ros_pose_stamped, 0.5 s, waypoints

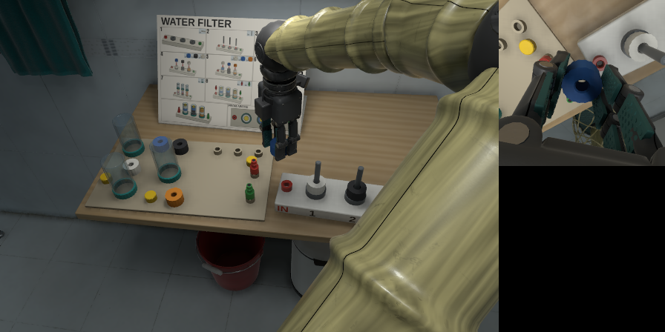R 750 -126 149, 0 1 -100, -63 -78 -1, 39. Base. Camera 159 -322 722, 63 29 -72, 36 -93 -6
pose: {position: {x: 0.7503, y: -0.1256, z: 0.1495}, orientation: {x: -0.943, y: 0.333, z: 0.000, w: 0.004}}
gripper: {position: 0.0388}
base: {forward: 0.0000, left: 0.0000, turn_left: 0.000}

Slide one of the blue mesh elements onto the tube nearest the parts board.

pose: {position: {x: 0.7374, y: -0.2155, z: 0.1690}, orientation: {x: -0.961, y: 0.276, z: 0.001, w: 0.004}}
gripper: {position: 0.0362}
base: {forward: 0.0002, left: 0.0000, turn_left: 0.000}
